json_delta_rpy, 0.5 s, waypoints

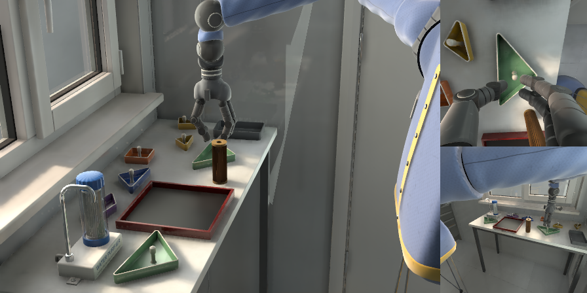R 667 -589 79, -3 4 -100, -99 14 3, 22, tips 0 -23 177, 15 21 178, -15 22 178. Base. Camera 282 1115 746, 20 -91 -37, -98 -20 -2

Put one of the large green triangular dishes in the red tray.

{"arm": {"position": {"x": -0.9, "y": -2.1, "z": -0.9}, "thumb": {"thumb_x": 0.0, "thumb_y": -0.1, "thumb_z": 0.0}, "index": {"index_x": 0.0, "index_y": 0.2, "index_z": -0.1}, "middle": {"middle_x": 0.0, "middle_y": 0.1, "middle_z": -0.1}}, "base": {"forward": -0.1, "left": -0.1, "turn_left": 0.0}}
